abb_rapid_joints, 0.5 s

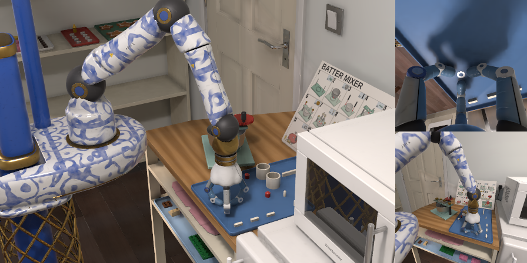R joints 35 46 -16 112 26 26 -14, 341 -323 806, -1 -1 -100, 56 -83 1, 24, tips 0 -20 132, 17 10 132, -17 10 133. Torso joints 564. Base. Camera -266 -1564 1753, 35 82 -45, 91 -41 -4
MoveAbsJ [35.2,45.9,-16.3,111.6,25.8,25.6,-14.2], vmax, fine, tool0;
g_MoveTo 24.2;
Set_thumb [0.0,-20.4,132.2];
Set_index [16.9,10.2,132.4];
Set_middle [-17.4,10.2,132.6];
Set_torso [564.0];
Set_base [0.0,0.0,0.0];

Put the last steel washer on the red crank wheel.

MoveAbsJ [35.6,46.7,-15.9,111.3,26.0,25.1,-14.5], vmax, fine, tool0;
g_MoveTo 17.5;
Set_thumb [0.0,-15.9,133.1];
Set_index [13.7,8.1,133.0];
Set_middle [-13.3,8.1,133.3];
